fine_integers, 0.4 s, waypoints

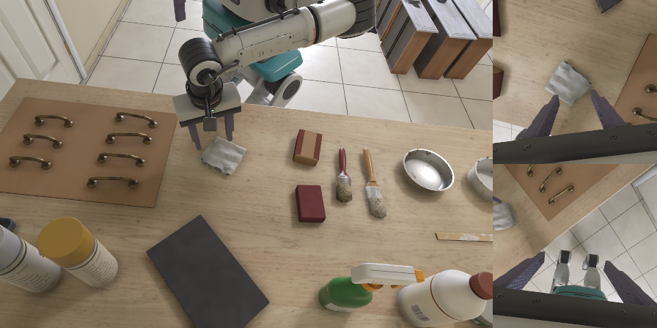R 366 70 250, 0 0 -100, 0 -100 0, 128. L 450 378 78, -15 -7 -99, 92 -38 -11, 68. Camera 728 748 666, -41 -37 -83, -75 65 8
36590,6982,25020,-31410,6,-27,12800,45041,37805,7830,-25722,-17358,2485,6753

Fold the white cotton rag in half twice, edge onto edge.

36593,6983,25011,-31410,6,-2,12800,48755,37767,6459,-29540,-8888,3911,8553
